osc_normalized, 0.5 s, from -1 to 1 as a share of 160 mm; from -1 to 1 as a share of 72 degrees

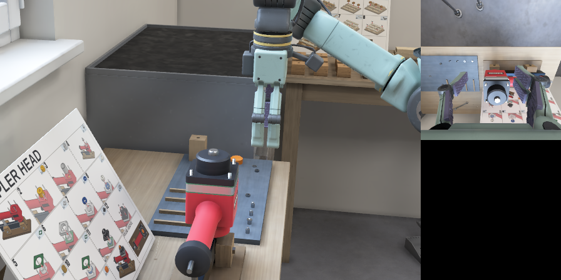R 614 160 253, 0 0 -100, 26 97 0, 91. Base. Camera 842 1219 628, -11 -93 -34, -99 11 3

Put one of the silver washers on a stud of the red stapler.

[-0.024, -0.292, -0.241, 0.000, 0.000, 0.000, 0.16, -0.002, 0.000, 0.000]
